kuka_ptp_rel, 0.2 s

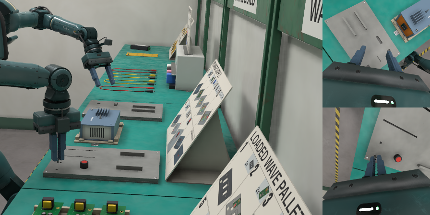R joints 86 71 -98 111 -96 79 -85, 408 -343 51, 1 0 -100, 82 57 0, 8. L joints 85 80 -93 120 -90 48 -8, 448 272 114, 41 -41 -82, -71 -70 0, 60. Torso joints 333. Base. Camera 674 -1444 508, 0 96 -27, 100 2 5

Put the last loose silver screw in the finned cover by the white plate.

R: PTP_REL {A1 5.21, A2 -5.88, A3 -0.11, A4 -0.39, A5 3.46, A6 3.69, A7 2.30}
R: GRIP(0.0)
L: PTP_REL {A1 -1.29, A2 0.03, A3 1.39, A4 0.01, A5 -0.11, A6 0.20, A7 -0.03}
